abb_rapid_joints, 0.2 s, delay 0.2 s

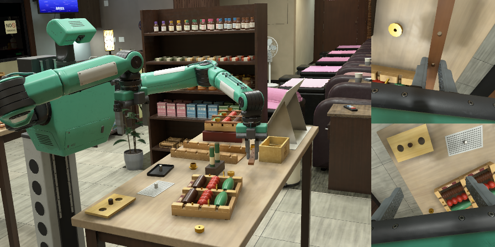R joints 109 35 -86 111 -70 98 -102, 489 -109 271, 0 0 -100, 0 100 0, 110. L joints 100 35 -110 73 102 -79 -33, 721 268 93, 1 0 -100, 93 37 1, 19. Torso joints 570. Base. Camera 1425 -1106 608, -57 78 -24, 81 58 -5
T_ROB_R: MoveAbsJ [109.3,35.0,-86.2,111.0,-69.8,98.0,-102.0], vmax, fine, tool0;
T_ROB_R: g_MoveTo 110.0;
T_ROB_L: MoveAbsJ [100.5,34.8,-109.5,72.7,101.9,-79.1,-32.7], vmax, fine, tool0;
T_ROB_L: g_MoveTo 18.7;
Set_torso [569.7];
Set_base [0.0,0.0,0.0];

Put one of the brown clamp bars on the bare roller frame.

T_ROB_R: MoveAbsJ [109.4,35.0,-86.1,111.0,-69.8,98.0,-102.0], vmax, fine, tool0;
T_ROB_L: MoveAbsJ [100.8,23.8,-110.7,68.9,104.7,-78.4,-0.4], vmax, fine, tool0;
T_ROB_L: g_MoveTo 0.1;
